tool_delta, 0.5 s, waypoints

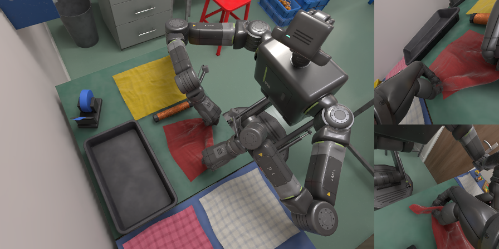R 141 830 449, 0 100 0, 86 0 -51, 0, tips 14 40 122, 24 49 124, 5 51 123, -10 43 56, -22 42 51. L 137 820 273, 1 100 0, 95 -1 30, 0, tips 18 -36 125, 21 -50 126, 7 -45 124, -10 -43 56, -22 -42 51. Base. Camera 1644, 6 89 45, 100 -7 0

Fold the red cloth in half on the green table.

R502499504500500500500t505525488i495487494m500491495r500500500l500500500 L501500500500500500500t500478491i499513495m498507496r500500500l500500500 B500500500
